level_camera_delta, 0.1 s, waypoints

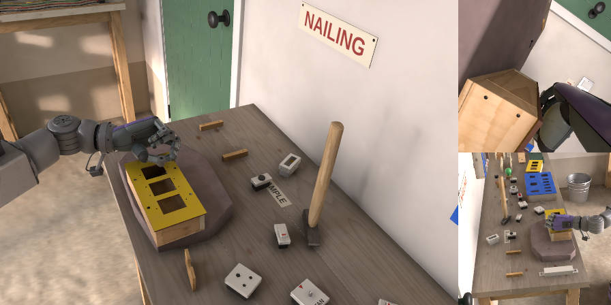R -90 481 590, 80 13 -58, 59 -7 80, 0, tips 18 42 103, 21 52 102, 5 40 112, -8 29 71, -17 29 65. Base. Camera 601, 2 62 79, 100 -3 0

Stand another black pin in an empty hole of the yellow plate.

R500504500t500503499i500496497m500500500r500500498l501500501 B501501500
